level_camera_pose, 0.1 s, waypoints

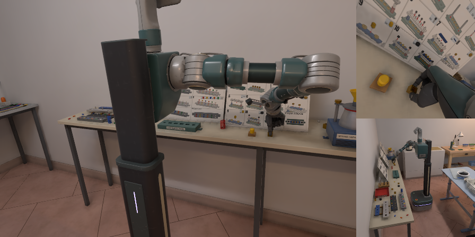R 426 433 997, 0 100 -1, 55 0 83, 5, tips 15 32 124, 16 60 126, 6 44 71, -10 40 63, -21 39 57. Base. Camera 457, -2 31 95, 100 8 0
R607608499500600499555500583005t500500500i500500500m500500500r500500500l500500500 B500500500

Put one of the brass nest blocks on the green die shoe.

R607608499500600499555500583000t501512496i502488496m500500497r500500497l500501498
